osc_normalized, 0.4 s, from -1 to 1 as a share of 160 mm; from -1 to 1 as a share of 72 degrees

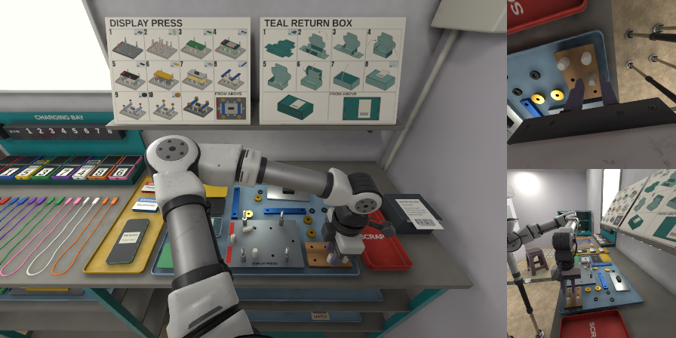R 543 -210 52, -1 1 -100, -100 1 1, 29. Base. Head 0 38. Camera 256 0 562, 79 0 -62, 0 -100 0

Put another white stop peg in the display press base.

[-0.001, -0.002, -0.089, 0.000, 0.000, 0.000, 0.88, 0.000, 0.000, 0.000, 0.000, 0.000]
